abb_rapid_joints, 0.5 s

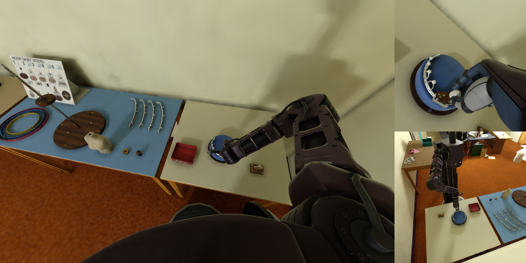R joints 78 42 -138 115 16 -72 139, 399 -207 114, -1 1 -100, 88 -47 -1, 8, tips 13 28 104, 19 49 105, 5 48 105, -8 34 51, -18 33 45. Torso joints 795. Base. Head -10 56. Camera 121 -15 754, 55 -9 -83, -17 -99 0
MoveAbsJ [77.6,41.7,-138.0,115.4,16.0,-72.5,139.5], vmax, fine, tool0;
g_MoveTo 8.1;
Set_thumb [12.5,27.8,104.0];
Set_index [19.4,49.0,105.3];
Set_middle [5.5,47.9,104.9];
Set_ring [-8.2,33.5,50.8];
Set_little [-17.6,33.1,45.3];
Set_torso [794.8];
Set_base [0.0,0.0,0.0];
Set_head [-9.9,55.9];

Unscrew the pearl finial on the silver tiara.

MoveAbsJ [78.2,57.5,-135.6,106.5,-8.3,-17.9,89.2], vmax, fine, tool0;
g_MoveTo 0.0;
Set_thumb [13.5,40.8,100.0];
Set_index [18.4,43.0,103.2];
Set_middle [4.5,41.9,102.9];
Set_ring [-8.2,34.5,48.3];
Set_little [-17.6,34.1,43.3];
Set_base [0.1,0.1,0.0];
Set_head [-9.9,55.8];
